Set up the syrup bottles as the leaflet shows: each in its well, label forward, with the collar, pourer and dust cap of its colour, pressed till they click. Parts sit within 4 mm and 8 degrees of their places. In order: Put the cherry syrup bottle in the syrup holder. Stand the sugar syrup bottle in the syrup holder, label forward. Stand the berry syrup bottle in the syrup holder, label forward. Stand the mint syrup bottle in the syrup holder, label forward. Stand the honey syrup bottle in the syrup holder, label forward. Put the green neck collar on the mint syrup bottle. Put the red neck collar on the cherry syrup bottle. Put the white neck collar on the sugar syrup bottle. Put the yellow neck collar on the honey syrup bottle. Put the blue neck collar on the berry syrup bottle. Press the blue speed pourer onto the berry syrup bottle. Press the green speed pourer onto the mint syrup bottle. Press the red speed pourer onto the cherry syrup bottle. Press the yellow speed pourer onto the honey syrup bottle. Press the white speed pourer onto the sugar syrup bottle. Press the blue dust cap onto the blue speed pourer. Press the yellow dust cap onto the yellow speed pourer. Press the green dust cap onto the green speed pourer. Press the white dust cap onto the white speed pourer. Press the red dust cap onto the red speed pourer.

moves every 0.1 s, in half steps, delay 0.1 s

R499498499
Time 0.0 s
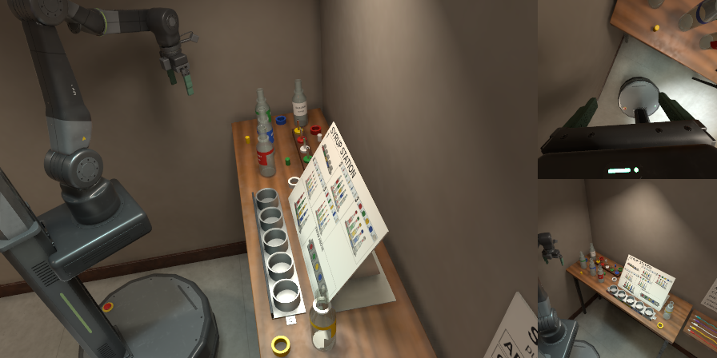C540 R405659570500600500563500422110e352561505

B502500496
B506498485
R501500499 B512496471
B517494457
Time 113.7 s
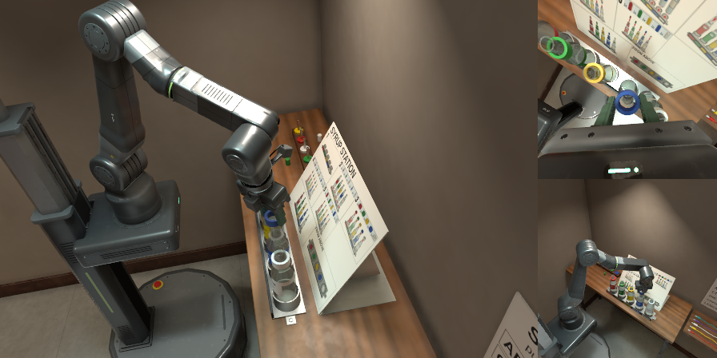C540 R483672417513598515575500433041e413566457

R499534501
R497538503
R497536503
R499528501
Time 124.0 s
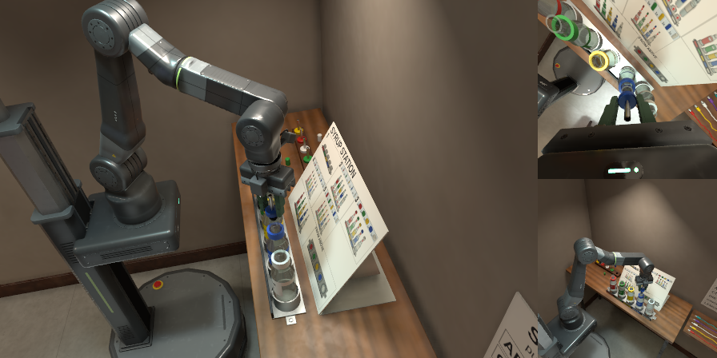C540 R483664416500600500585500447032e412565461

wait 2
R498500504
hold
R498498504
hold
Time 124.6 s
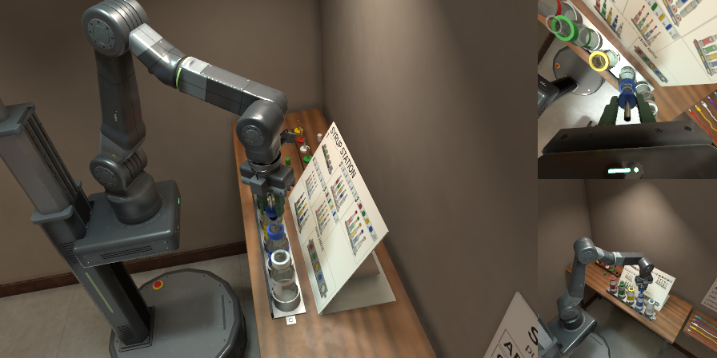C540 R483664417500600500585500447032e412565461

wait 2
R499506501
R499514501
R499520501
R497524503
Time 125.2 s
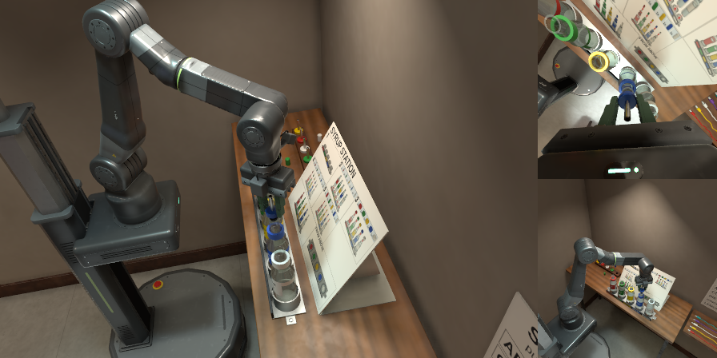C540 R483666417500600500585500447032e414566461

R496526501
R499524501
R499520501
R499518501
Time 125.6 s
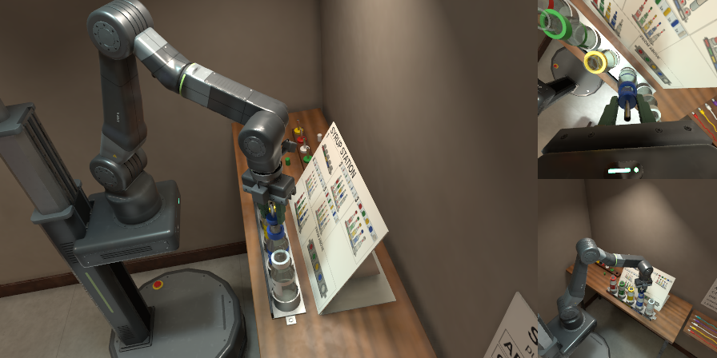C540 R483672417500600500585500447032e416567460

R497514503
R497514503
hold
hold
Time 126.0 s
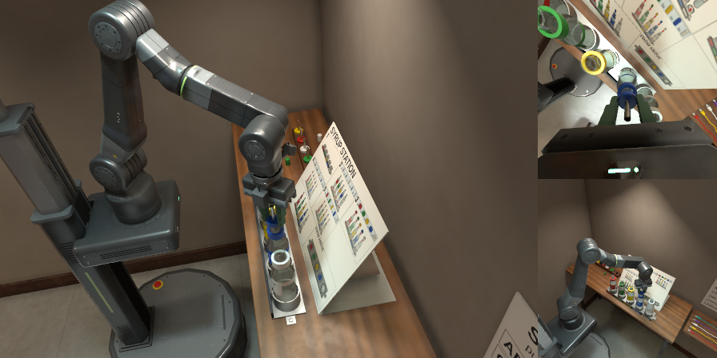C540 R483673417500600500585500447032e416567460

R499508501
R497500503
R497494503
R497488503
R499488501
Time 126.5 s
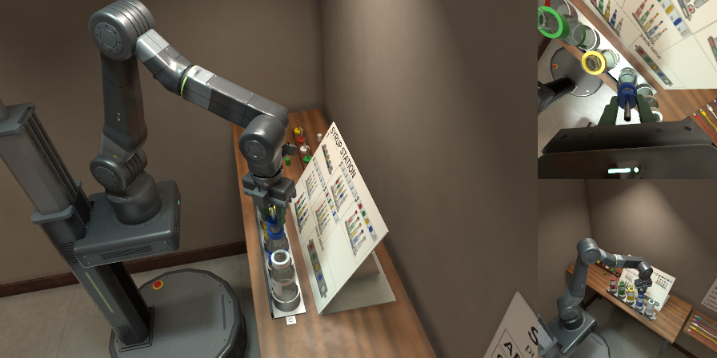C540 R483672417500600500585500447032e415567460

R499492501
hold
hold
R499504501
R499508501500500500519
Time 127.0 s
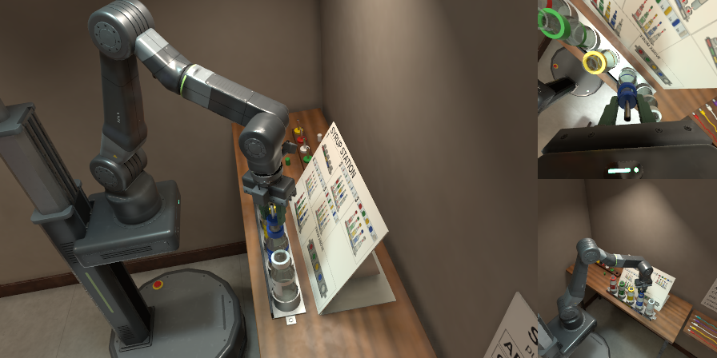C540 R483672417500600500585500447032e416567460

R497506503
hold
hold
R499500501
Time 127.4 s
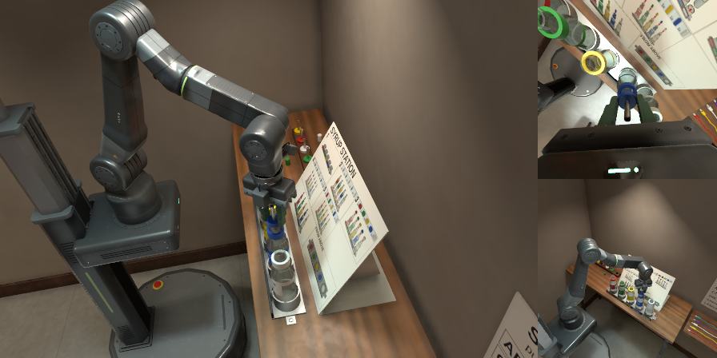C540 R483673417500600500585500447051e416567460

hold
hold
hold
R497468503500500500503
R497438506
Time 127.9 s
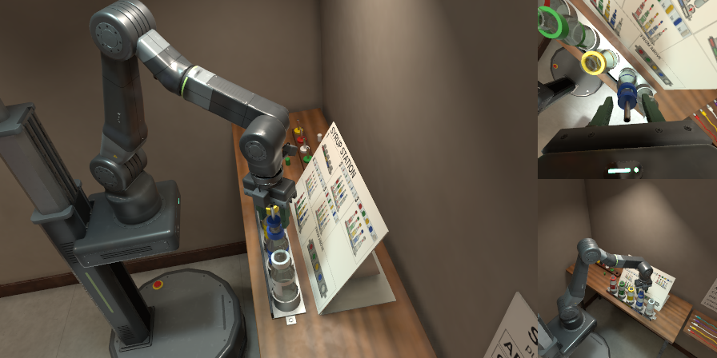C540 R483673417499600500585501447051e415566460

R503422524
R511424550
R517450577
R520484596
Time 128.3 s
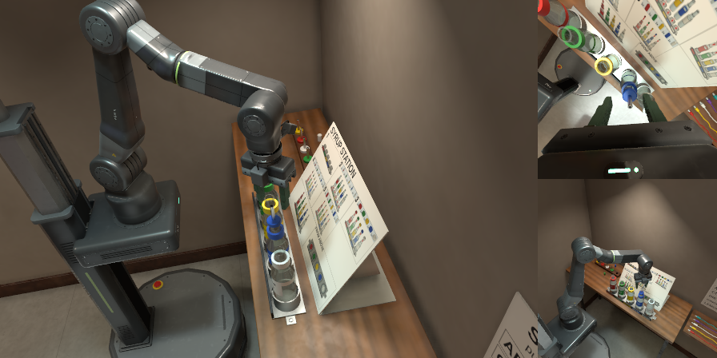C540 R485657426500600500585500447054e409563466

R523508604
R523518604
R523524604
R523526604
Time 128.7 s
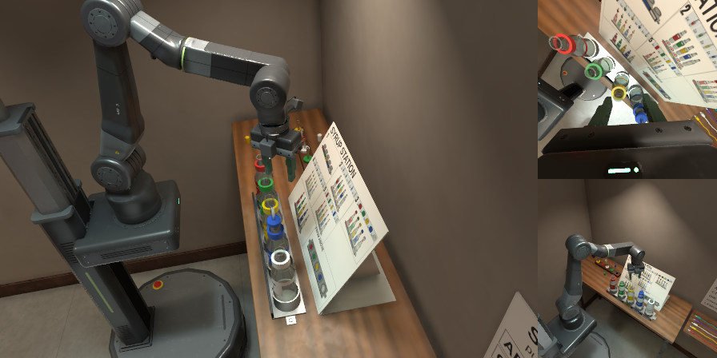C540 R490659445499600500585500447054e410563473

R521526603
R523524601
R523524601
R523526601
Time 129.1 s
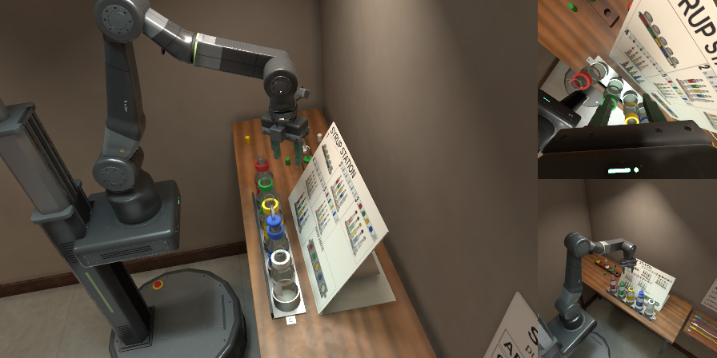C540 R495666470499600499585500447054e414565480

R523526601
R523524601
R523524601
R521526600
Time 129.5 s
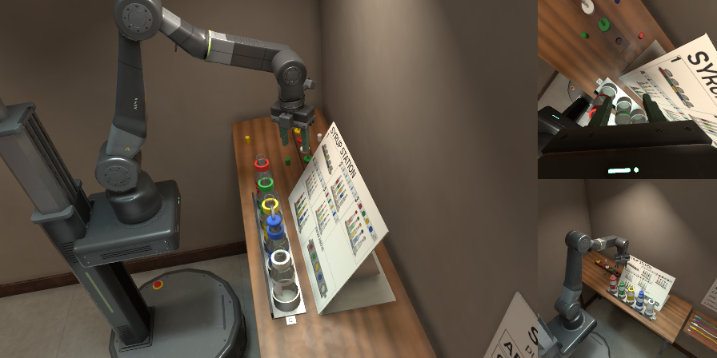C540 R500671489499600499585500447054e420568488

R521526600
R521530600
R520540596
R518552587
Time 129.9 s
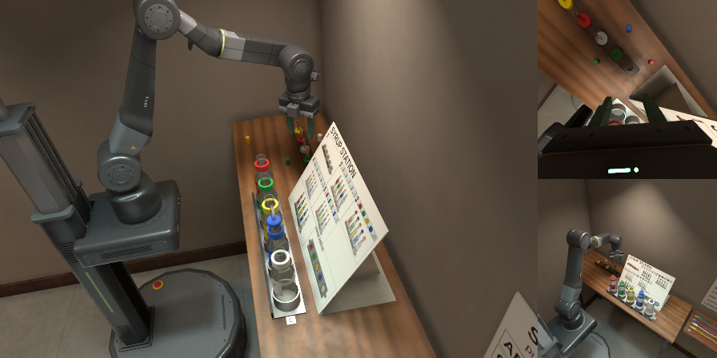C540 R506679513500600499585500447054e427574499

R515568573
R513580556
R507576534
R502562514
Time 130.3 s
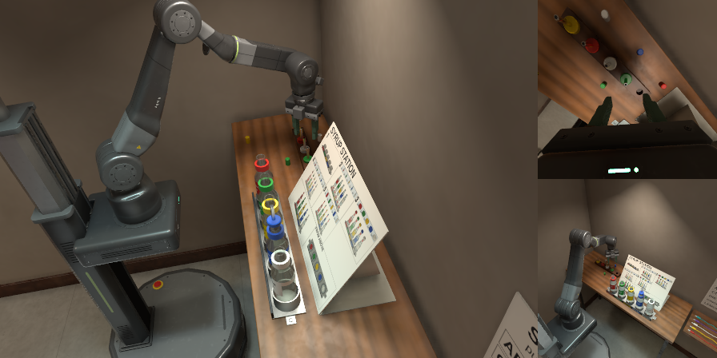C540 R509695526499600499585500447054e436582508

R497534503
hold
R499498499
hold
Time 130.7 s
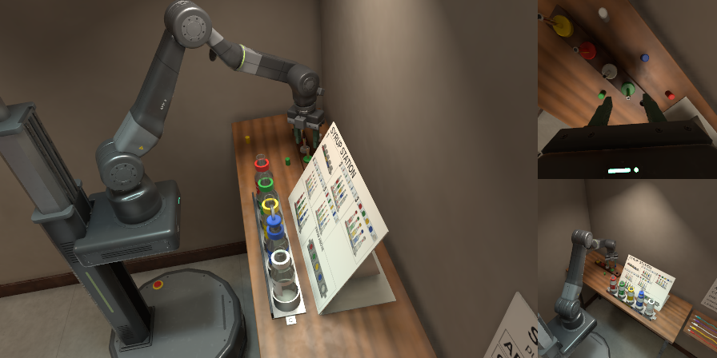C540 R509699526500600500585500447054e437584509

hold
hold
R499498496
hold
R499498496
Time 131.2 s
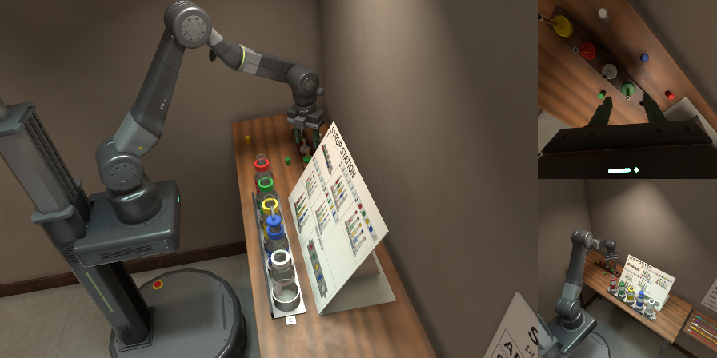C540 R509699526500600500585500447054e438584509

hold
hold
hold
R499520499
R499542499
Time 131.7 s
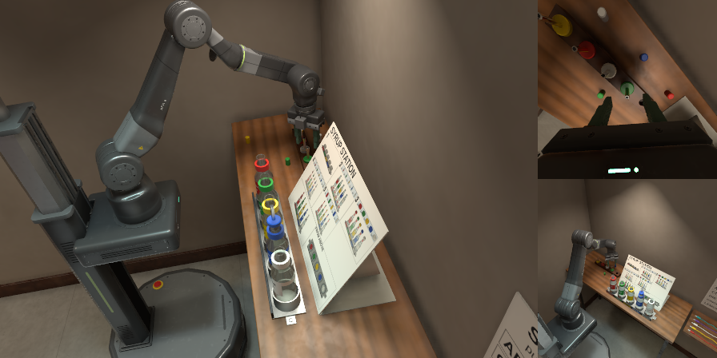C540 R509699526500600500585500447054e438585509

R497556497
R496558498
R497550500
R499536499
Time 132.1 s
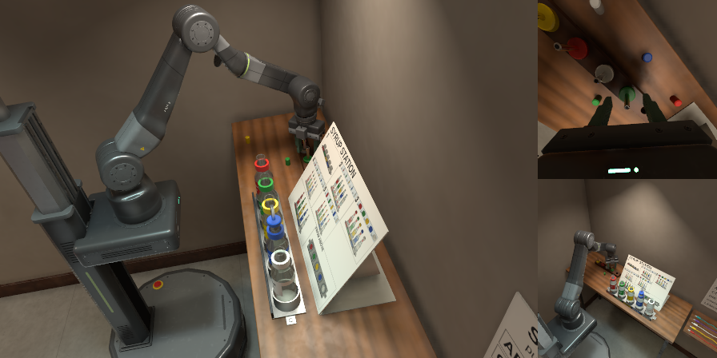C540 R509712526499600500585500447054e443590511

R499518499
hold
hold
R499498499500500500460
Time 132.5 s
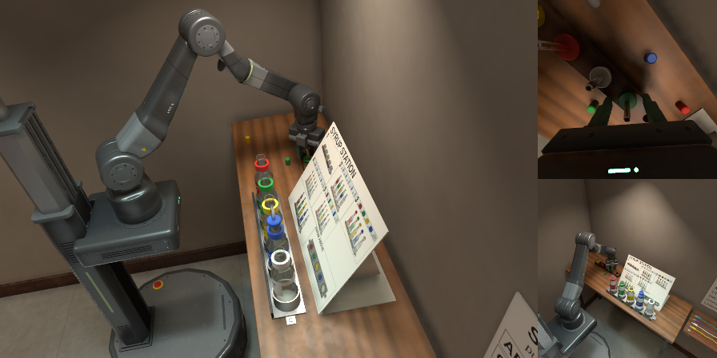C540 R509715526500600500585500447054e444591512

R499498499500500500460
R499498499501500499460
hold
R499498499500500500464
hold
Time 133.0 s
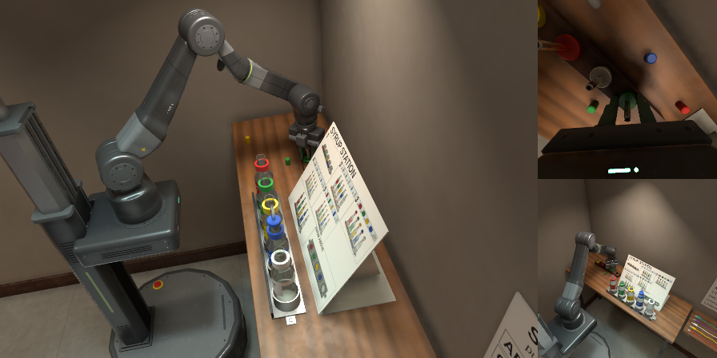C540 R509715526500600500585500447032e444591512

hold
hold
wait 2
R499468499
R499438499
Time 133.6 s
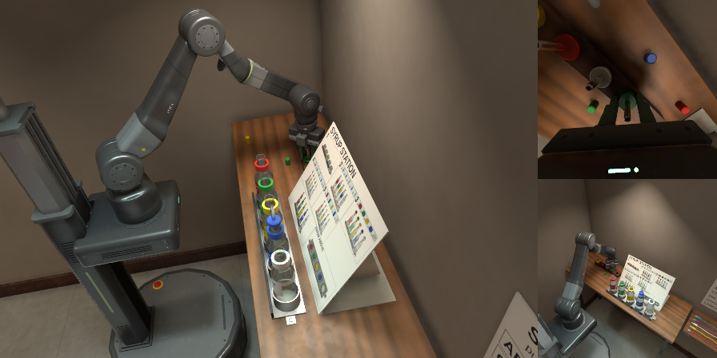C540 R509713526500600500585500447032e443590511

R496412496
R493400493
R489396483
R484400468
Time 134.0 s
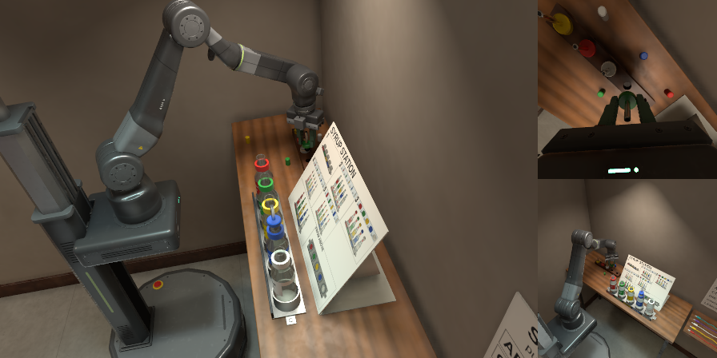C540 R508690523500600500585500447032e434580506

R477410451
R469422436
R461438425
R457452415
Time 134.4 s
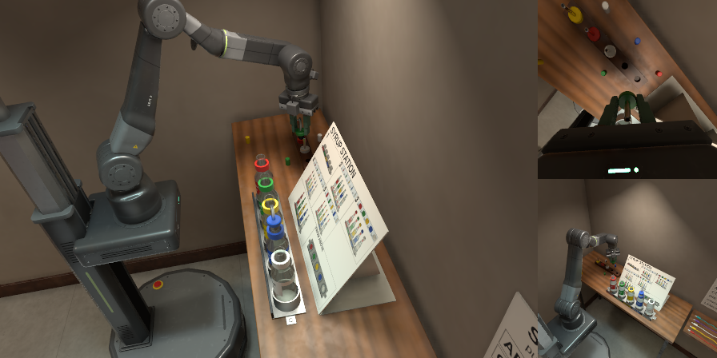C540 R502676512500600500585500447032e423571497

R456464410
R454470409
R453474407
R451474406
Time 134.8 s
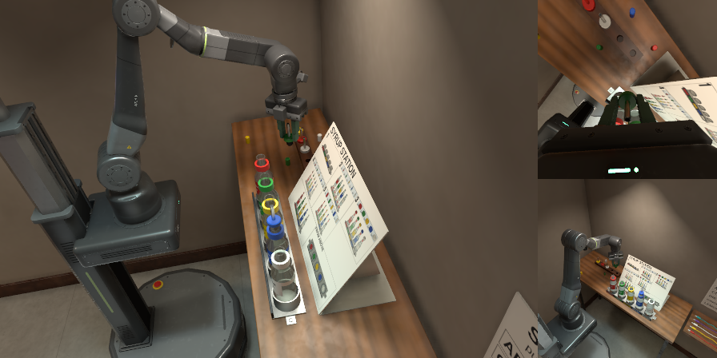C540 R493670492500600501585500447032e412564487

R451474406
R453474407
R453478407
R454482409
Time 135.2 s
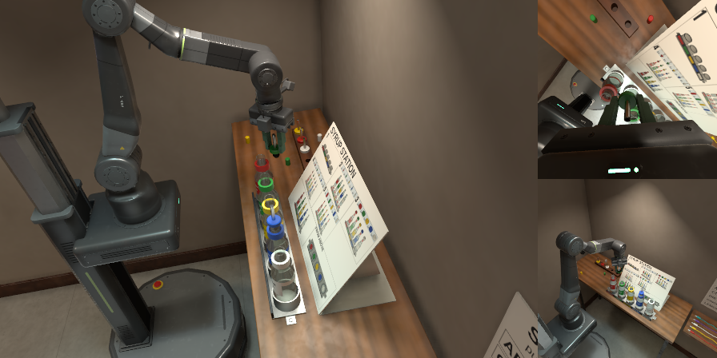C540 R483664472500600501585500447032e402561480

R461494425
R471504445
R486506470
hold
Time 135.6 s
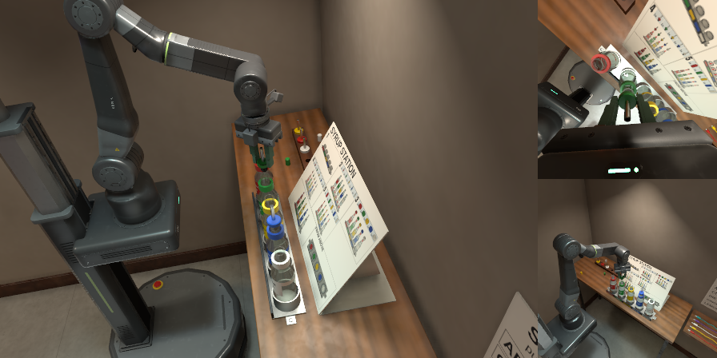C540 R476664460500600501585500447032e398559476

hold
hold
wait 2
R500500503
hold
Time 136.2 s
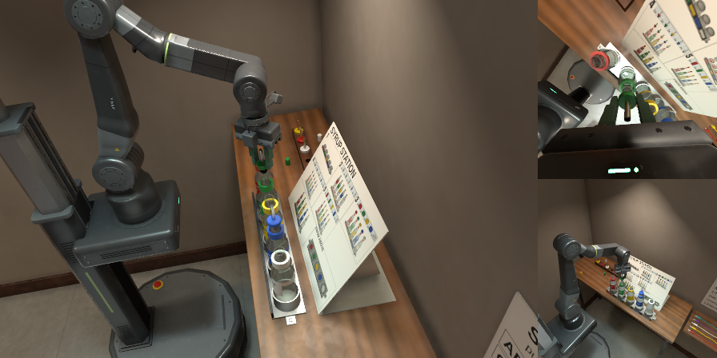C540 R477664460500600500585500447032e398559476

hold
hold
R497506500
R497512500
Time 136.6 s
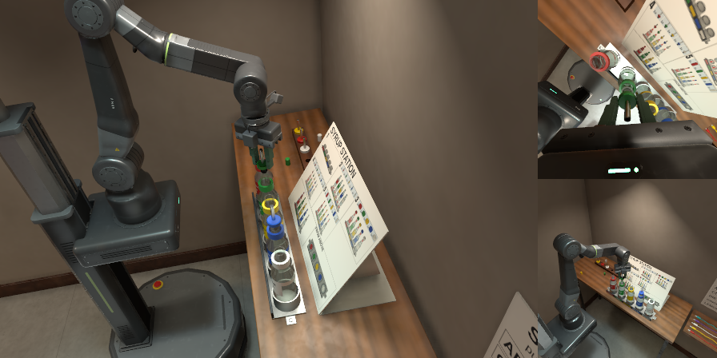C540 R477665460500600500585500447032e398560476

R499520501
R499524501
R499526501
R497524500
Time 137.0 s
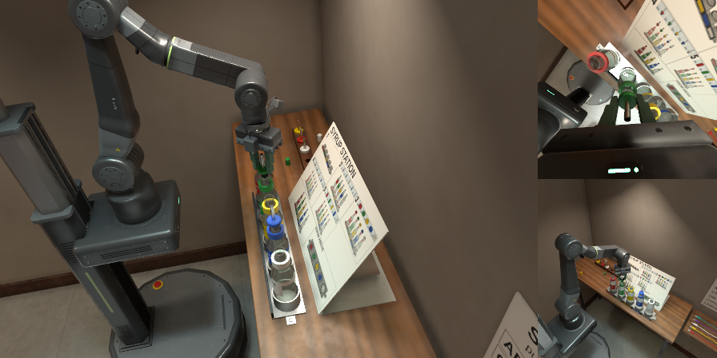C540 R477671460500600500585501447032e401560476

R497522500
R500518500
R499516501
R499514501
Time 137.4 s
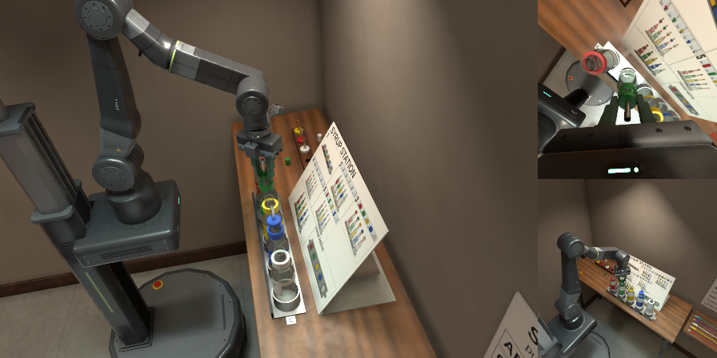C540 R477673460500600500585500447032e403561476

R499514501
R499514501500500500500
R499508501
R499500501
R499494501
R499488501
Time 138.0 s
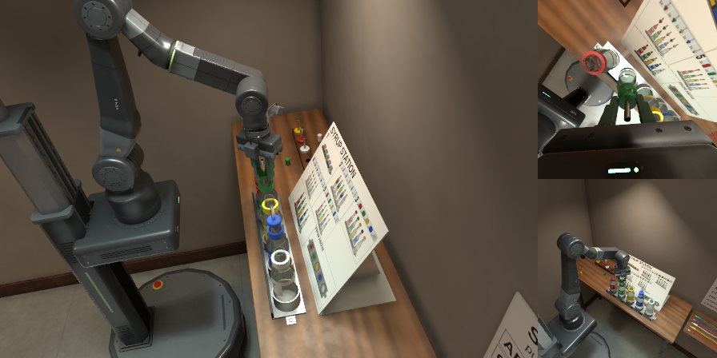C540 R477673460500600500585500447032e403561476

hold
hold
hold
R499502499
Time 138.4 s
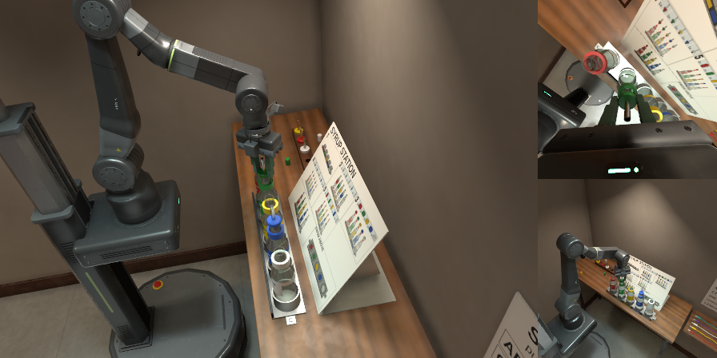C540 R477672460500600500585500447032e402561477

R497508500500500500519
R499508501
hold
hold
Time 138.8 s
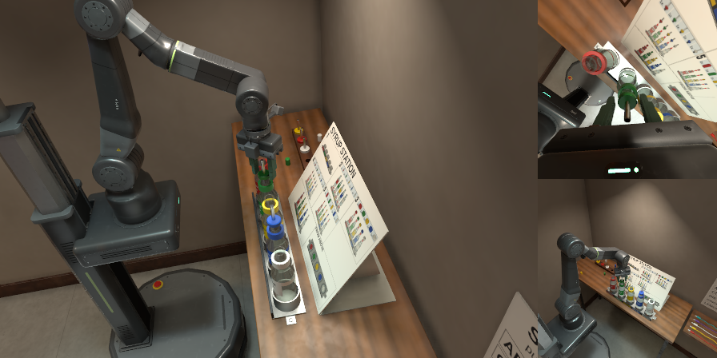C540 R477673460500600500585500447051e403561477

hold
hold
R497468500500500500503
R500442506
R508446539
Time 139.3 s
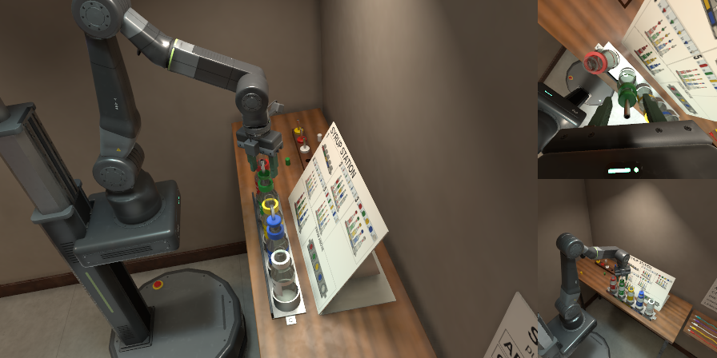C540 R477667461500600500585500447054e399560477

R520470574
R529496596
R530516600
R528526602
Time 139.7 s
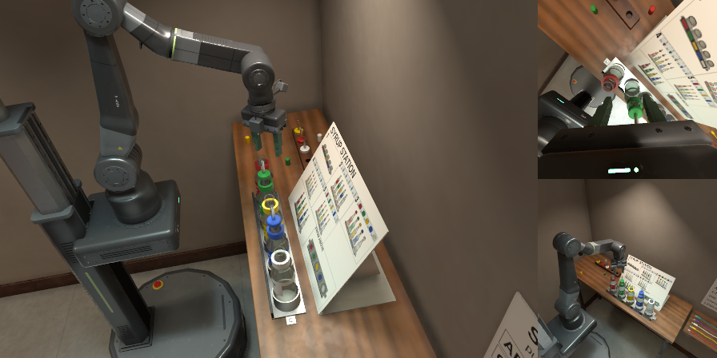C540 R483666481500600499585500447054e402561482

R528528602
R528528602
R529530599
R529530599
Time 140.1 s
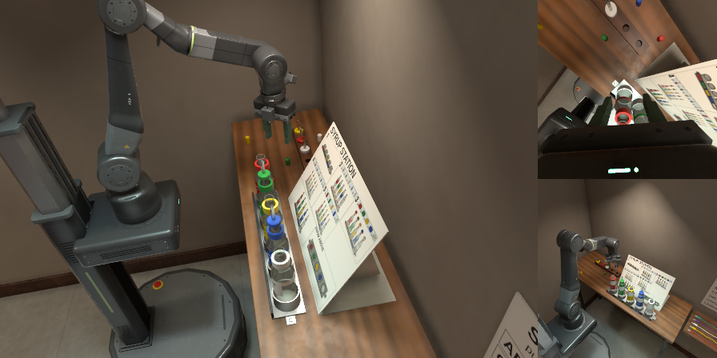C540 R489672503500600499585500447054e410564490

R530530600
R528528602
R527528600
R527528597
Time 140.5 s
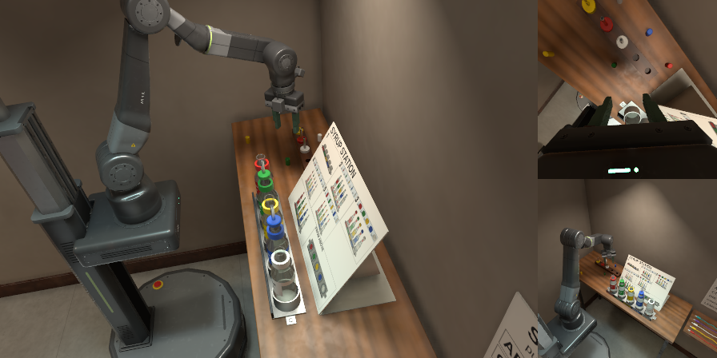C540 R495678522500600499585500447054e419570501

R529530596
R529534596
R526538596
R525548589
